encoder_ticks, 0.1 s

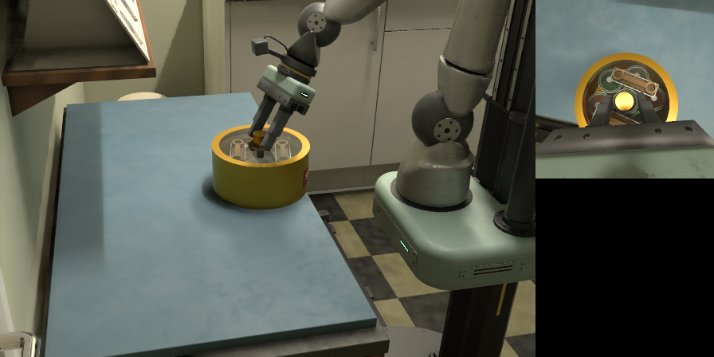R joints 16 -14 9 142 30 27 -46, 399 4 940, 48 13 -87, 27 -96 0, 41. Torso joints 395. Base. Camera 638 1080 1452, -20 -86 -48, -98 22 2
2231,1886,2150,3660,2385,2359,1527,41,395,0,0,2048

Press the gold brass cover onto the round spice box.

2231,1886,2150,3660,2385,2359,1527,50,395,0,0,2048
